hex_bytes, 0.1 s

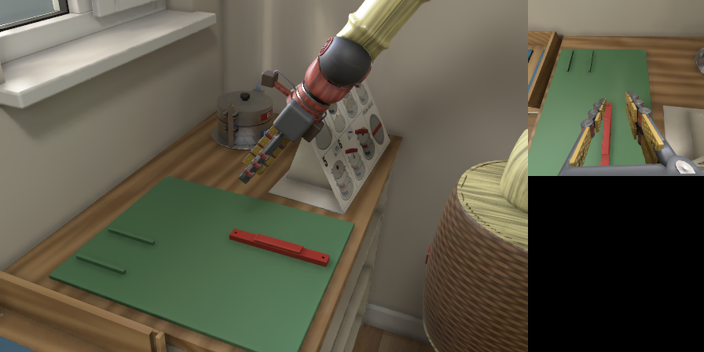R -10 460 813, -53 83 18, 32 0 95, 40. Base. Camera 626, 1 51 86, 100 -2 0

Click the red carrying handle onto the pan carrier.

6E17948168067A8824B29800800800
